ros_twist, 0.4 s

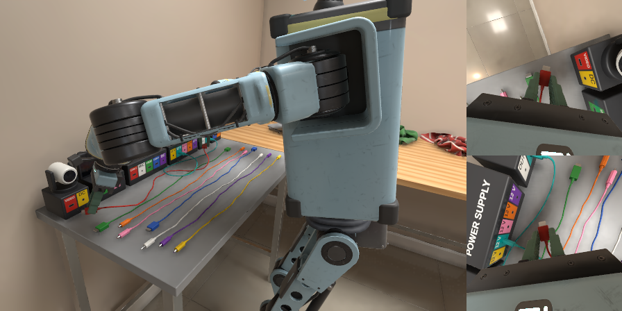R 475 -254 888, 16 -39 -91, -92 -39 0, 20. L 567 275 864, 28 31 -91, 75 -66 1, 20. Base. Camera -20 771 1320, 31 -87 -39, -94 -35 4

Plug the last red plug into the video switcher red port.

right_twist: {linear: {x: 0.048, y: 0.241, z: 0.004}, angular: {x: 0.01, y: -0.02, z: 0.66}}
right_gripper: {position: 0.000}
left_twist: {linear: {x: -0.019, y: 0.005, z: 0.032}, angular: {x: 0.00, y: 0.00, z: -0.69}}
left_gripper: {position: 0.000}
cmd_vel: {linear: {x: 0.000, y: 0.000}, angular: {z: 0.000}}
